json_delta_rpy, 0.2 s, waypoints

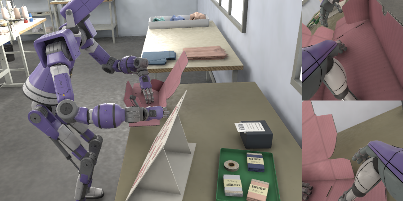R 529 -215 854, -5 88 -47, 100 5 0, 91, tips 15 -6 124, 21 100 125, 4 100 125, -12 101 121. L 450 56 797, 2 -2 -100, -30 95 -2, 96, tips 15 37 106, 21 -129 107, 4 -131 108, -13 -131 105. Base. Camera 627 -1618 1579, -8 90 -43, 100 6 -5

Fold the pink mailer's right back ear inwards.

{"right": {"position": {"x": 93.6, "y": 3.8, "z": -4.4}, "rotation": {"roll": -0.9, "pitch": 0.0, "yaw": 0.5}, "thumb": {"thumb_x": -0.1, "thumb_y": 0.4, "thumb_z": 0.4}, "index": {"index_x": 0.1, "index_y": 0.1, "index_z": 0.0}, "middle": {"middle_x": 0.0, "middle_y": 0.1, "middle_z": 0.0}, "ring": {"ring_x": 0.0, "ring_y": -0.2, "ring_z": 0.0}}, "left": {"position": {"x": -3.3, "y": 1.8, "z": -11.5}, "rotation": {"roll": 0.8, "pitch": 1.1, "yaw": 0.2}, "thumb": {"thumb_x": 1.0, "thumb_y": -1.8, "thumb_z": 1.7}, "index": {"index_x": 0.1, "index_y": 0.4, "index_z": 1.2}, "middle": {"middle_x": 2.0, "middle_y": 6.0, "middle_z": 5.0}, "ring": {"ring_x": 0.1, "ring_y": 0.5, "ring_z": -0.4}}, "base": {"forward": -0.1, "left": 0.3, "turn_left": 0.0}}
